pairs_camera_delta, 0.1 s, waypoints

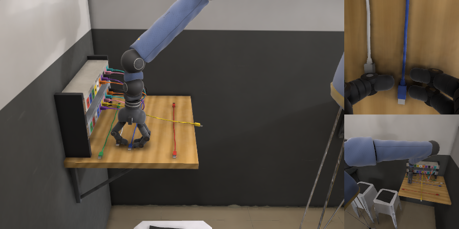R -174 126 1260, -10 89 45, 99 11 2, 22, tips 0 -23 158, 15 22 160, -15 22 160. Base. Camera 1557, 1 -88 -47

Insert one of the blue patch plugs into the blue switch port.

position x=+0 y=+2 z=+1 rotation rx=-0.1 ry=+0.0 rz=-0.2 grip=-9 thumb thumb_x=+0 thumb_y=+4 thumb_z=+0 index index_x=+0 index_y=-5 index_z=+0 middle middle_x=+0 middle_y=-5 middle_z=+0 | base forward=+0 left=+0 turn_left=+0.0
